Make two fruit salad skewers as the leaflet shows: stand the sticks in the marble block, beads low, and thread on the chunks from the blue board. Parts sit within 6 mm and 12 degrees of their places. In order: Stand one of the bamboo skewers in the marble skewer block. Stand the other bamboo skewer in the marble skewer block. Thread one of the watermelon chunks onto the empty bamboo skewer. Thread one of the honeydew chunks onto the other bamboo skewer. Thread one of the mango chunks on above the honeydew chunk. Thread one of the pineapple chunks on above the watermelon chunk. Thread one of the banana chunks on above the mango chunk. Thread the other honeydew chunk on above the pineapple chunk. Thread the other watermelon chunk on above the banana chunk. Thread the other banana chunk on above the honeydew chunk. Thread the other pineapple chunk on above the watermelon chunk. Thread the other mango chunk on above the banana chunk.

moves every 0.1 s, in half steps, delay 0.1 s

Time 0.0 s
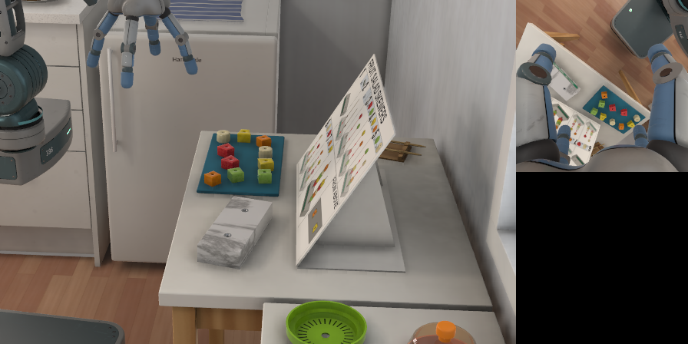C526 R449626624500600500517500599160t500407658i593500658m500593658r407500658e379573637

hold
B505500500
B517500500
B533500501
B545500501
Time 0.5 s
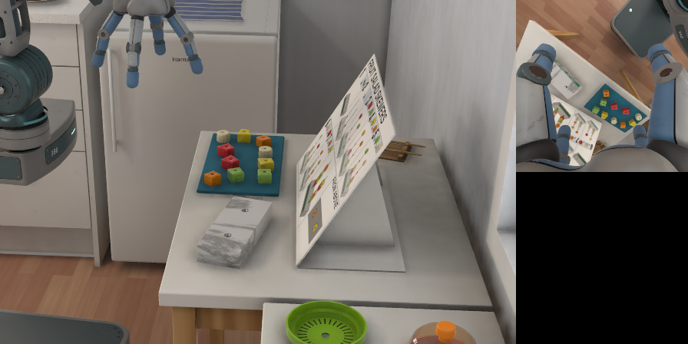C526 R456626623500600500517500599160t500407658i593500658m500593658r407500658e386573636

B550500502
B548500502
B541500501
B528500501
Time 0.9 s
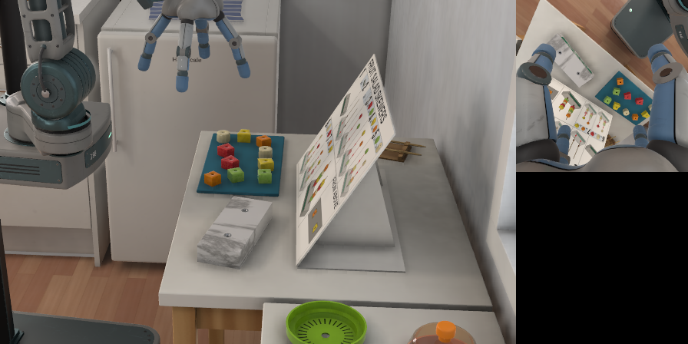C526 R477627620500600500517500599160t500407658i593500658m500593658r407500658e407573633

B513500501
B505500507
B506500520
B510500535
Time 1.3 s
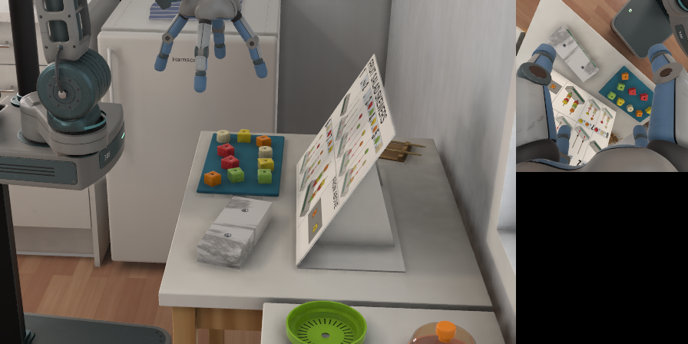C526 R482626622500600500514500599160t500407658i593500658m500593658r407500658e412573633

R504502502 B515501548
B518501558
R502500502 B520501565
R502500502 B522502570
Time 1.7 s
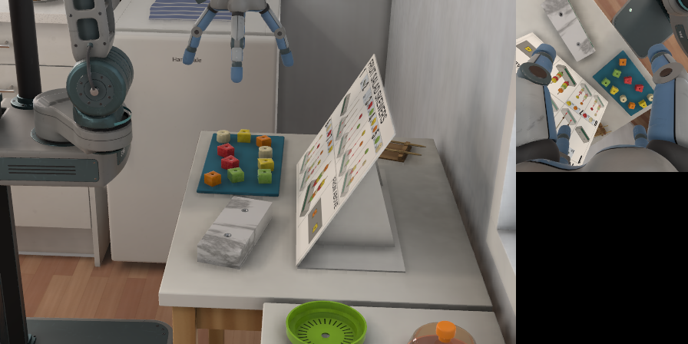C526 R497627639500600500497500600160t500407658i593500658m500593658r407500658e426573638

B524502573
B523502570
B522501565
B519501559
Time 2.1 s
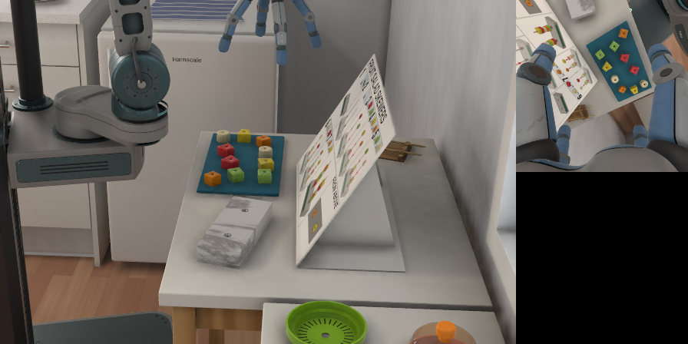C526 R511627664500600500475500597160t500407658i593500658m500593658r407500658e442573648

B516501551
B513501539
R498498498 B509501525
B504500511
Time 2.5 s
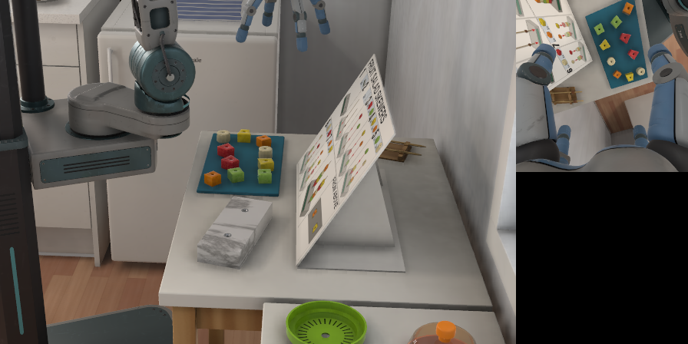C526 R517627680500600500464500593160t500407658i593500658m500593658r407500658e451573655

R499500496
hold
hold
hold
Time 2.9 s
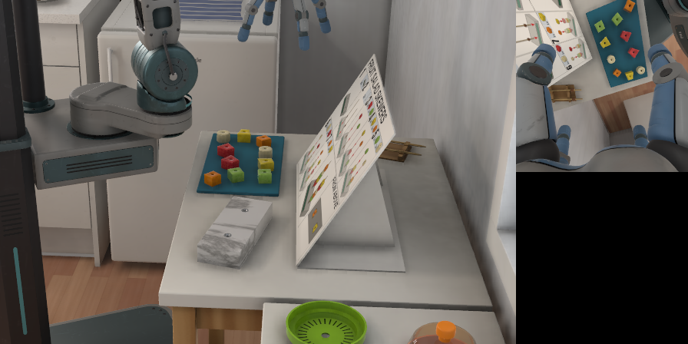C526 R517627680500600500463500593160t500407658i593500658m500593658r407500658e451573655

hold
Rt500504499i502500498m500502498r498500498
Rt500520504i486500504m500486504r514500504
Rt500531507i482500506m500482506r518500506
Rt500531504i482500505m500482505r518500505
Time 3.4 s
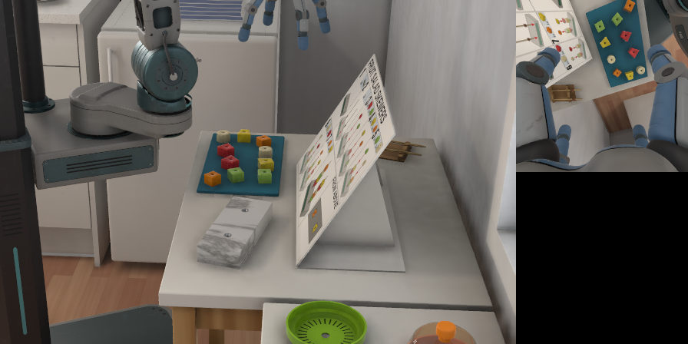C526 R517627680500600500463500593141t500424661i584500660m500584660r416500660e451573655

Rt500531501i482500504m500482504r518500504
Rt500531498i482500503m500482503r518500503
Rt500526497i482500502m500482502r518500502
Rt500523496i482500501m500482501r518500501
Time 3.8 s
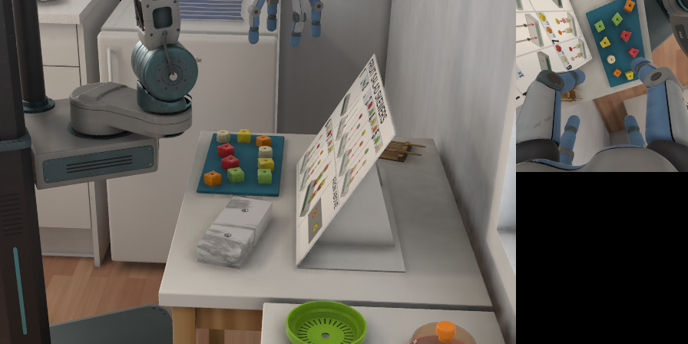C526 R517627680500600500463500593082t500463662i564500665m500564665r436500665e451573655

Rt500519496i483500500m500482500r518500500
Ri486500499m500482499r518500499
Ri489500498m500482498r518500498
Ri492500498m500482497r518500497
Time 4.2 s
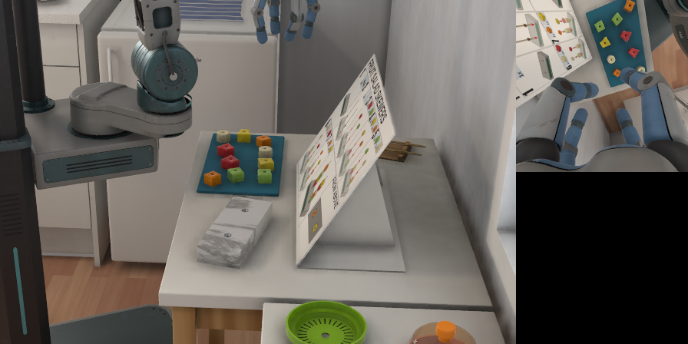C526 R517627680500600500463500593042t500481658i546500664m500543664r457500664e451573655

R504502502500502500500i493500498m500483496r517500496
R519518512500508500500i493500498m500483496r517500496
R539534525500518500500i493500498m500485496r517500495
R558552535498526500500i494500498m500490497r516500494
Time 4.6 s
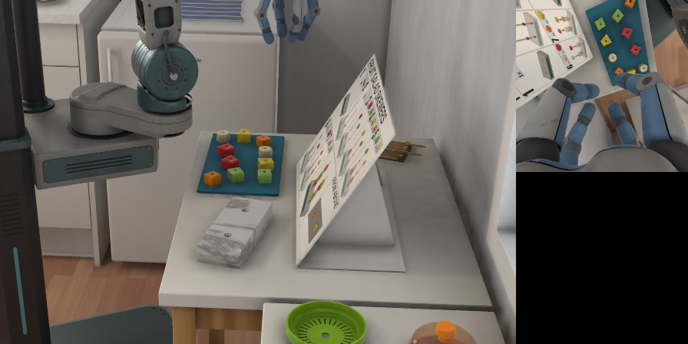C526 R523632684500600500472500596020t500482658i537500661m500521659r480500659e455573657

R567562541498530498500i495500498r516500493
R571568541498532498500i496500497r515500492
R574570537498530498500i496500497m500499499r515500491
R574574534498528498500i497500498r514500491
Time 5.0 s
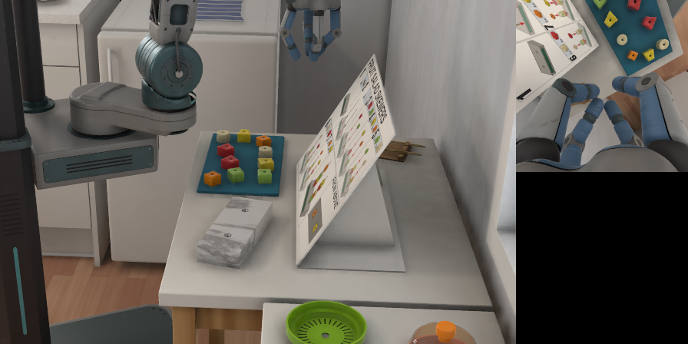C526 R538646692500600498494502600017t500482658i532500658m500518658r497500650e470574666

R573576531498526498500r514500490
R571578525499524496500r513500489
R572578521499522496500r513500489
R574576519500522498500r512500488
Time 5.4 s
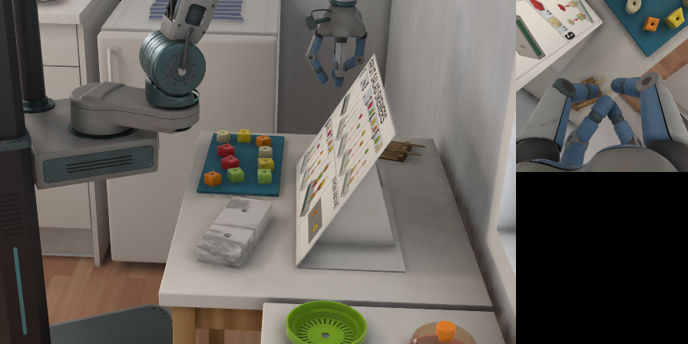C526 R554663697500600497512503599017t500482658i531500658m500518657r513500638e486579675

R578572522502522500500r511500488
R582570522504524500500r507500490
R584566523504526500500r505500492
R580568520504524500500r503500493
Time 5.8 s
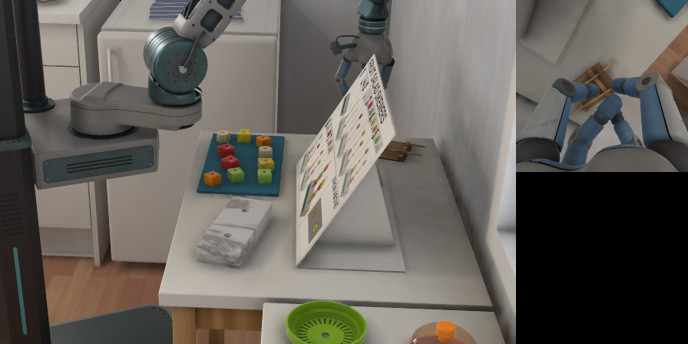C526 R569676701497600499527502596017t500482658i531500658m500518657r521500627e504591682

R568570519504520500500r502500494
R545564512504514500500r501500494
R522552505r501500494
R506530501r501500494
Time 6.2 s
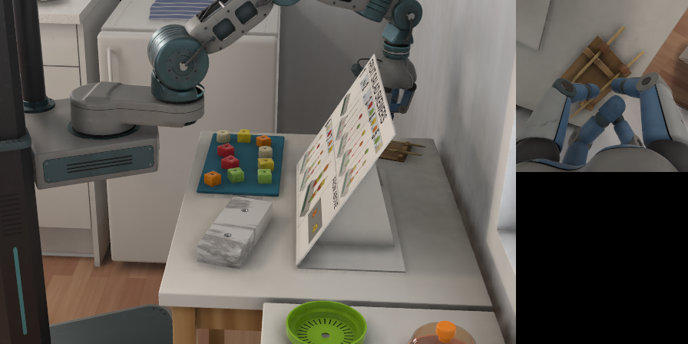C526 R579690704496600501537501593017t500482658i531500658m500518657r523500620e515603686

Rr501500494
R500500500r501500494
Rr501500494
Ri492500500r500500494
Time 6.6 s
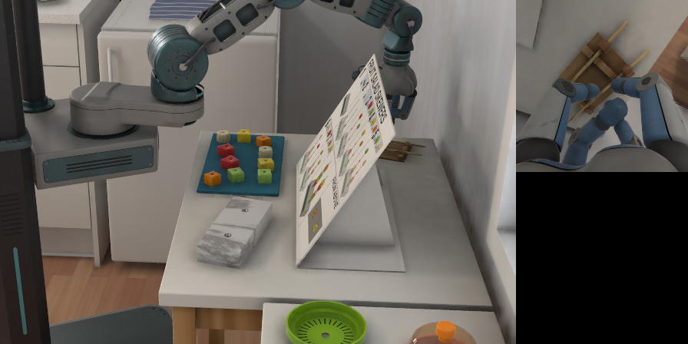C526 R579691704496600501537500593017t500482658i531500658m500518657r525500613e515603686

Ri489500498r500500494
Ri484500494r500500494
Ri484500493r500500494
Ri485500492r500500494
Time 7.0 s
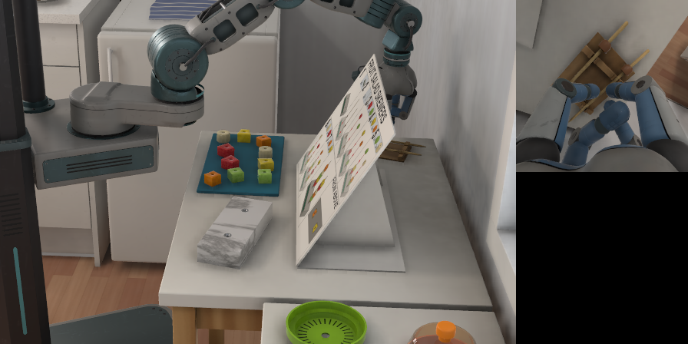C526 R579691704496600501537500593017t500482658i516500654m500518657r525500606e515603686

Ri485500491r499500494
Ri486500491r499500495
Ri487500490r499500496
Ri487500490
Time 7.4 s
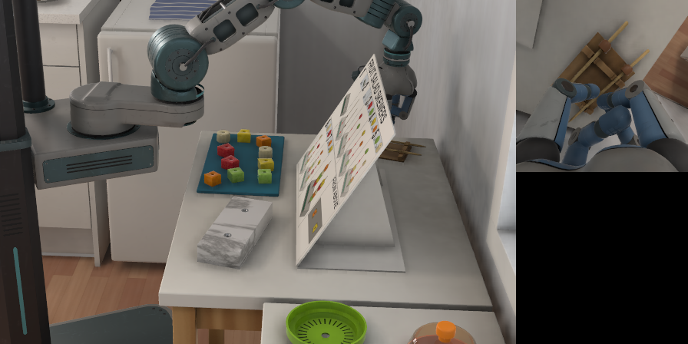C526 R579691704496600501537500593017t500482658i499500644m500518657r524500599e515603686

Ri488500489
Ri489500490
Ri491500492
hold
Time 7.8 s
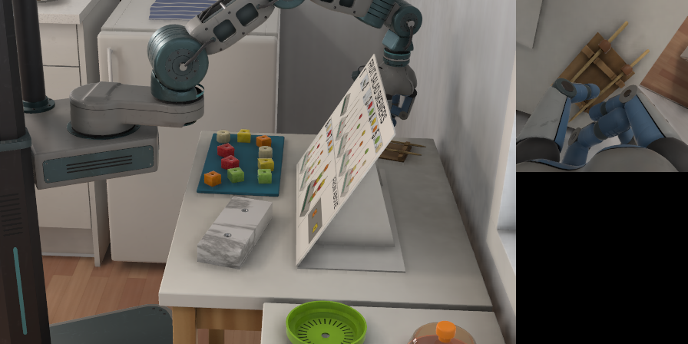C526 R579691704496600501537500593017t500482658i487500633m500518657r523500598e515603686

Ri496500496
R500506502
R500514502
R500522502
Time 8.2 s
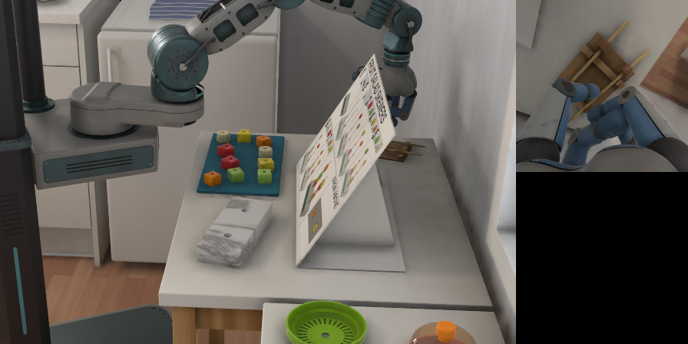C526 R579692704496600501537500593017t500482658i486500632m500518657r523500598e516603686

R500526500
R500520500
R500512500
hold
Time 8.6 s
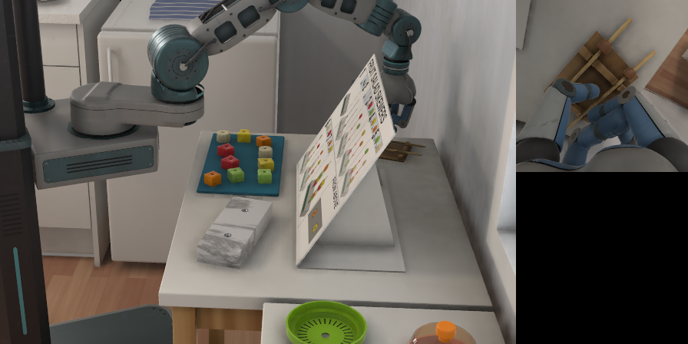C526 R579696704496600501537500593017t500482658i486500632m500518657r523500598e517605686

hold
R500500500
hold
Rt500505501m500496500
hold
Rt500506500m500496500
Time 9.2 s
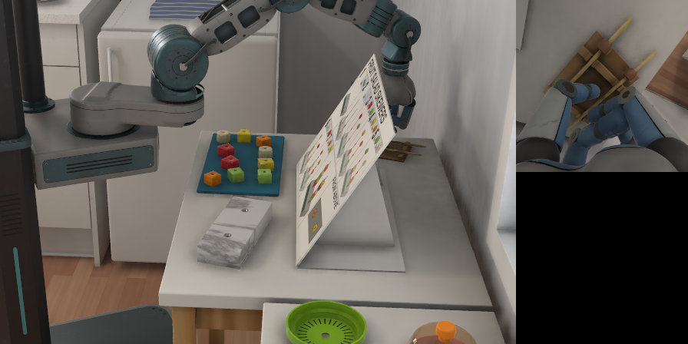C526 R579697704496600501537500593011t500485659i486500632m500515657r523500598e517605686

Rt500505499m500496500
Rt500504499m500496500
Rm500495499
Rm500495499
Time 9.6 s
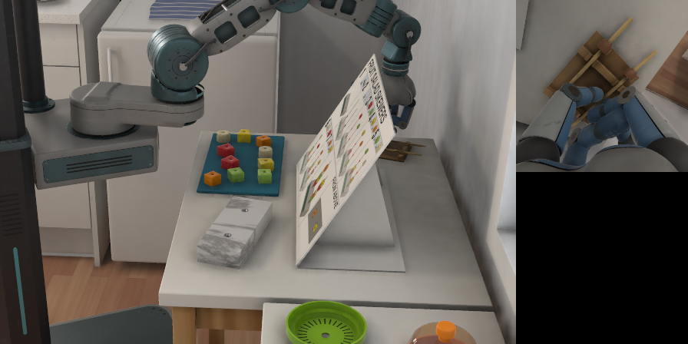C526 R579697704496600501537500593003t500490658i486500632m500512658r523500598e517605686

Rm500493498
Rt500503499m500493497
Rm500491496
Rt500505498
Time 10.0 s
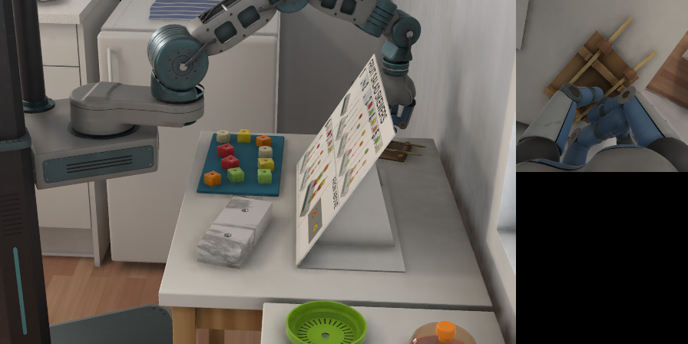C526 R579697704496600501537500593001t500489658i486500632m500509658r523500597e517605686

Rt500506497
Rt500508496m500493496
R500496500
R500472500
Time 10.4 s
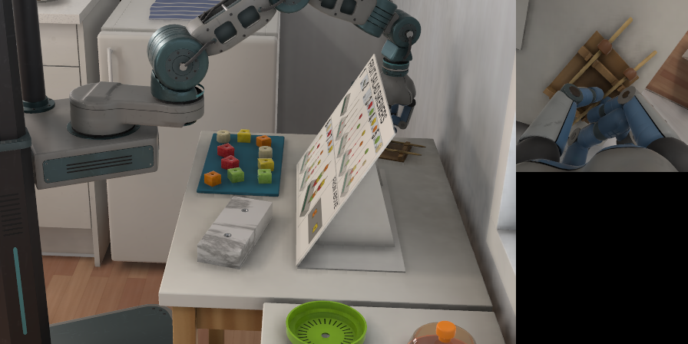C526 R579696704496600501537500593000t500490658i486500632m500510658r523500597e516605686

R494446501498502498500
R469434502490510497500
R443434505483520494500
R420442508475528491500
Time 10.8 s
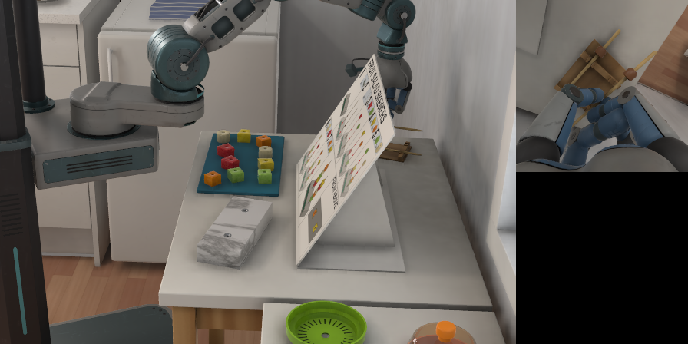C526 R573684705499600495544505590000t500491658i486500632m500510658r523500597e508595688

R404452508471534488500
R398458507468536486500
R397458501468536484500
R398460491468534484500
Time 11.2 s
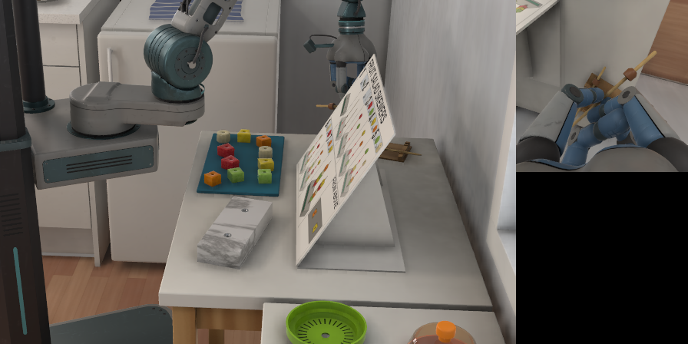C526 R553674706506596474566515574000t500491658i486500632m500510658r523500597e491583694

R400464477468534484500
R406470460468532482500e448482510
R412476443468530482500
R423482426470526484500
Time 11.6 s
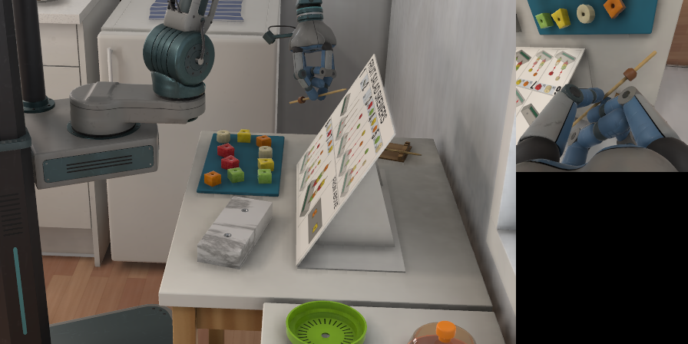C526 R533667697511587452583518553000t500491658i486500632m500510658r523500597e478577695

R434488419471524488500
R443492410473520489500
R447494405477518489500
R452496401479516491500
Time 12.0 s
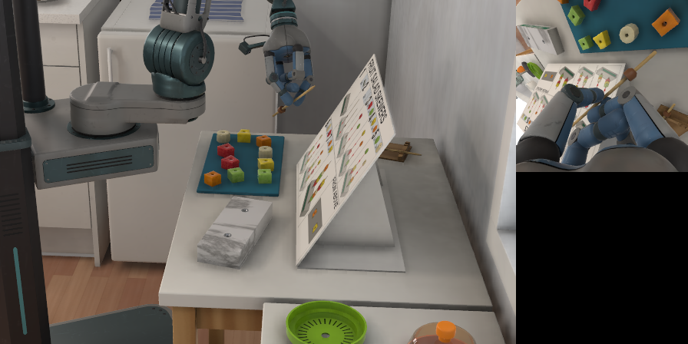C526 R520665678511576436591518537000t500491658i486500632m500510658r523500597e471575690

R458500400479516493500
R465502397479514493500e497502459
R465502397481512494500e500506454
R465502395481512492500e497508457
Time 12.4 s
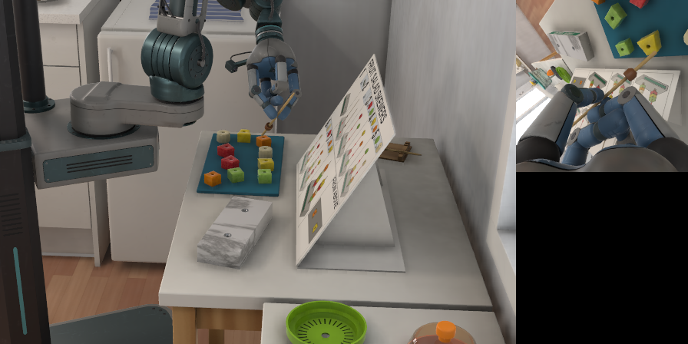C526 R511665656508566425595517525000t500491658i486500632m500510658r523500597e470575681

R466502399481512492500e497510463
R466502399479512493500e498514471
R467502397479512493500e501516476
R469500397477512491500
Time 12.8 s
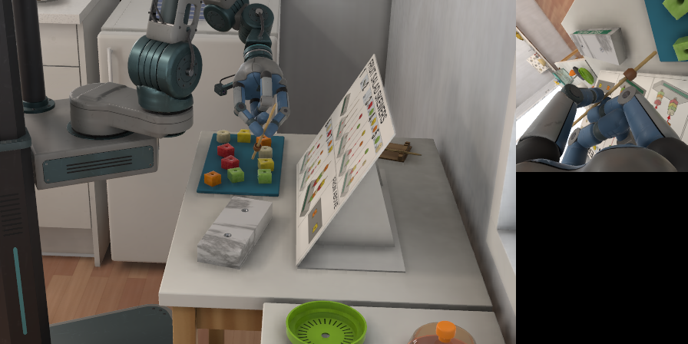C526 R503665631504551414598514512000t500491658i486500631m500510658r523500597e469578674

R469500397475514491500
R468500399473514493500e508544487
R468498399471512492500e510556483
R467496395467512490500e526560489
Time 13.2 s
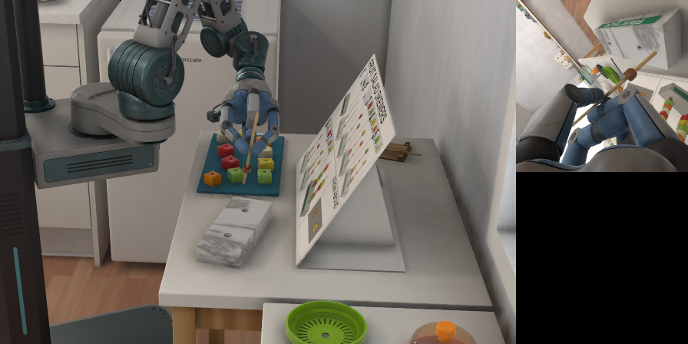C526 R497664611498535406600510501000t500491658i486500631m500510658r523500597e472585671

R474496400463512489500
R476502402463512491500
R477508410467510492500
R485522442477506493500
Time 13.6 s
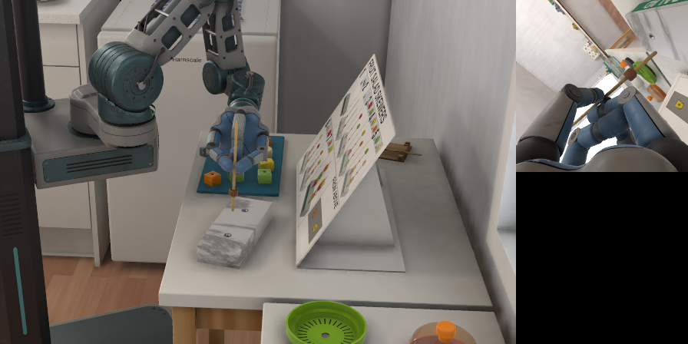C526 R491664590491509401600502491000t500491658i486500631m500510658r523500597e485601669

R492534471488502497500
R497526492496500500500
hold
hold
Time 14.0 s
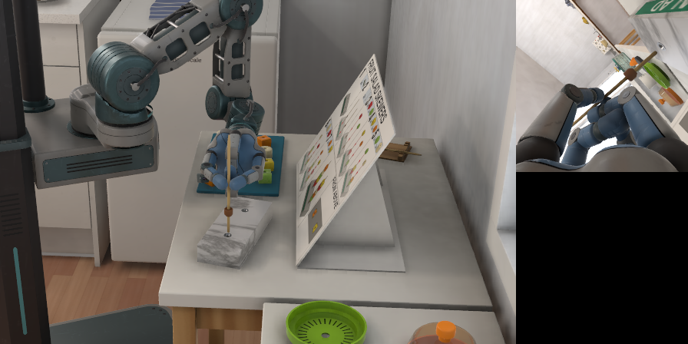C526 R490668586490504401599500490000t500491658i486500631m500510658r523500597e490609668

hold
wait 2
R502498500
hold
hold
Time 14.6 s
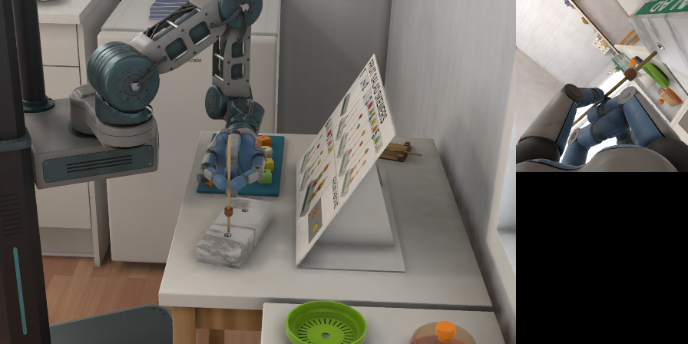C526 R490668586490504401599500490000t500491658i486500631m500510658r523500597e490608668

hold
R498502502
R496506501
R496508501
R498508500
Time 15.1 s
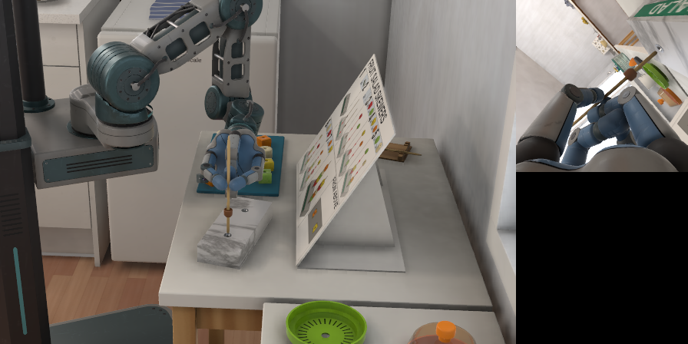C526 R489669587490504401599500490000t500491658i486500631m500510658r523500597e490609669

R500510500
R500514500
R502520500
R502526500
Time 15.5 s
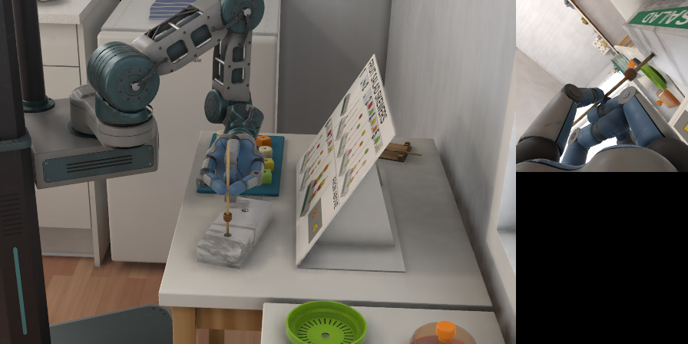C526 R489672587490504401599500490000t500491658i486500631m500510658r523500597e491612670

R500526500
R500522500
R500512500
R500504500
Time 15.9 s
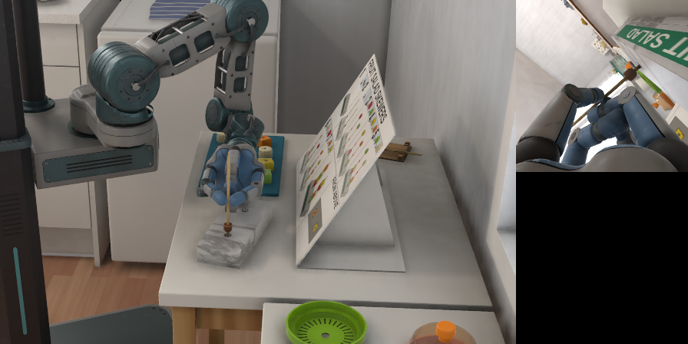C526 R490677587490504401599500490000t500491658i486500631m500510658r523500597e493617670

R500500500500500500500
hold
Rt500495500m500504500
hold
Rt500495500m500504500
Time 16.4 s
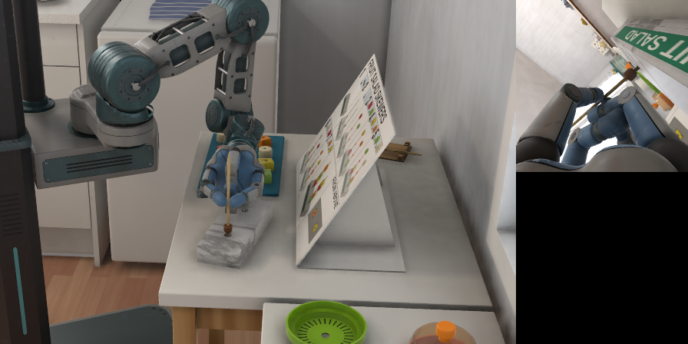C526 R490677587490504401599500490007t500487657i486500631m500513658r523500597e493617670

Rt500495499m500504500
Rt500495500m500504500
hold
hold
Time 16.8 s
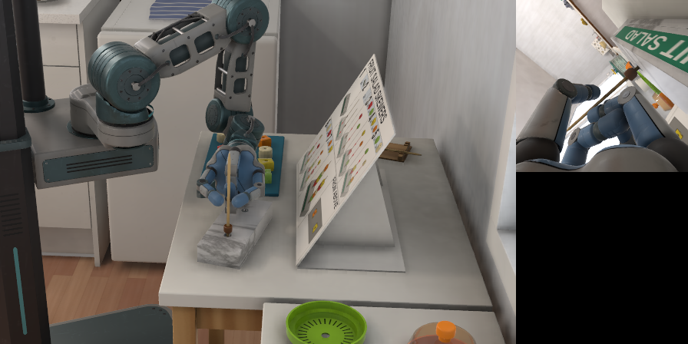C526 R490677587490504401599500490015t500482657i486500631m500517658r523500597e493617670

hold
Rm500501500
hold
hold
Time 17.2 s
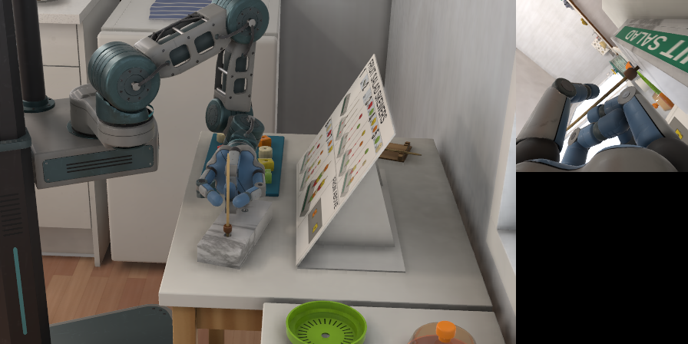C526 R490677587490504401599500490017t500482657i486500631m500518658r523500597e493617670

hold
hold
R502496531
R506490561502500502500
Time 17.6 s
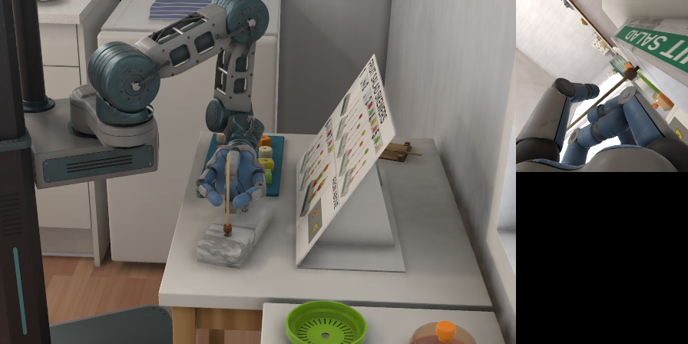C526 R490676591490504401599500490017t500482657i486500631m500518658r523500597e493616672

R520484583511498509500t500501500
R529482592522496517500
R534480599532494522500
R539478604537492527500
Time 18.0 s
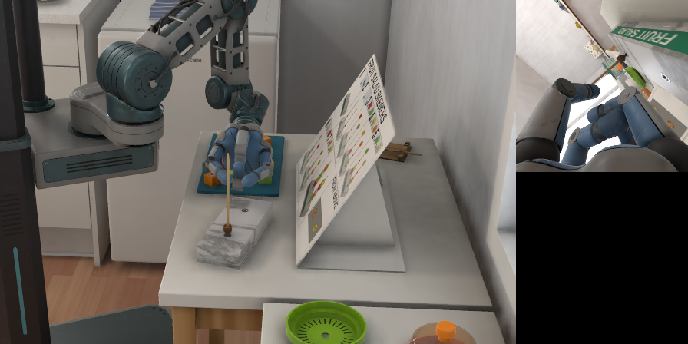C526 R495673608492517402599512494016t500482657i486500631m500518658r523500597e485602682

R542478602539490527500
R544480602537488525500e461440489
R544482602535486523500e471456490
R544484602536486521500
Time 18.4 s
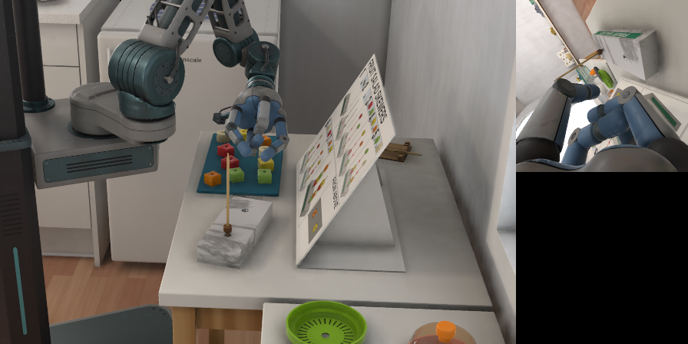C526 R504669630495543410595529509016t500483657i486500631m500518658r523500597e477588681

R546490602534486516500
R548494601532488514500
R548498601533490510500
R550502599533492508500
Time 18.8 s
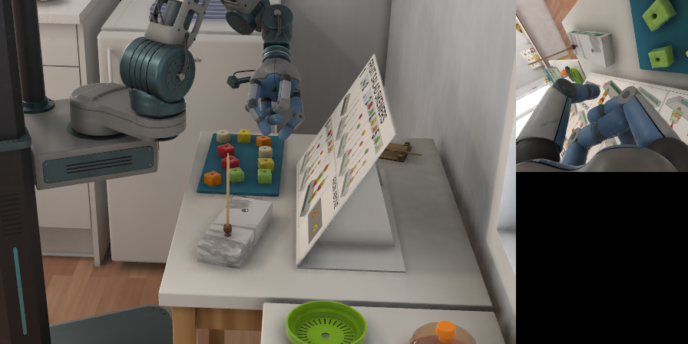C526 R515669652497564423590535526016t500483657i486500631m500518658r523500597e477583682

R550506597532494506500
R553510595532496504500
R557514594532494506500
R563516589533492506500
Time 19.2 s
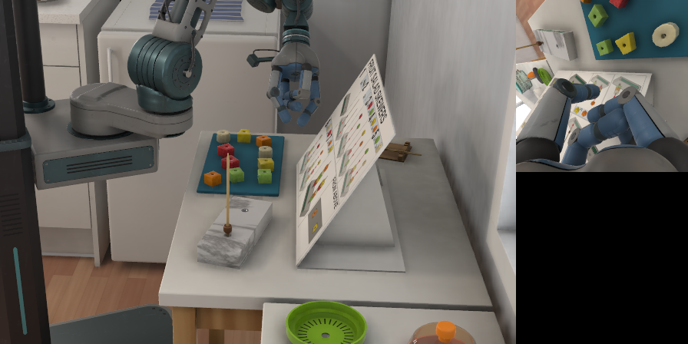C526 R526671674496580440587532537016t500483657i486500631m500518658r523500597e481584686

R573518580535488508500
R582520569537480511500
R592522554539470513500e546530484
R600524537538464515500
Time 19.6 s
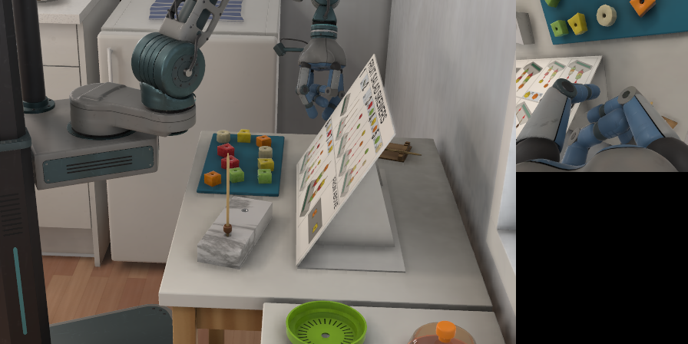C526 R546676691495593465576527560016t500483657i486500631m500518658r523500597e490589687

R607524517538456515500
R610528508539450513500
R607534499537450509500
R597540494534454504500
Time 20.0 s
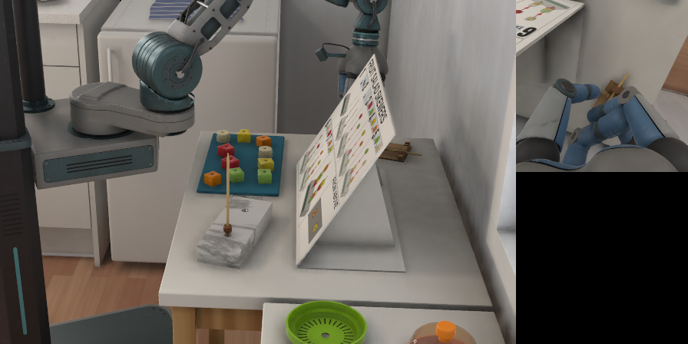C526 R568683693494599488547514587016t500483657i486500631m500518658r523500597e505598681

R565548494524468501500
R531550496512484500500
R508532499
hold
